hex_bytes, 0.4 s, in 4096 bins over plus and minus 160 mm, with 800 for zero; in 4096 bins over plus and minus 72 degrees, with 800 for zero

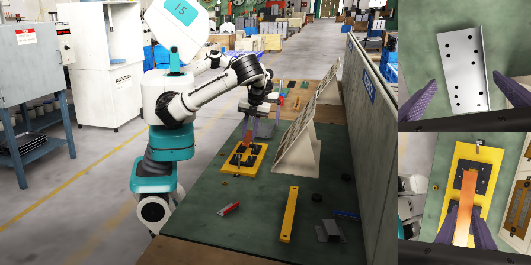R 200 543 1339, -12 98 17, 95 16 -27, 30. L 339 606 1691, 0 100 0, 94 0 -35, 124. Base. Camera 668, -1 36 93, 100 3 0

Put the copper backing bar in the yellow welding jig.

88E821B2C7FD80D872FFF800800800800800800080800800800
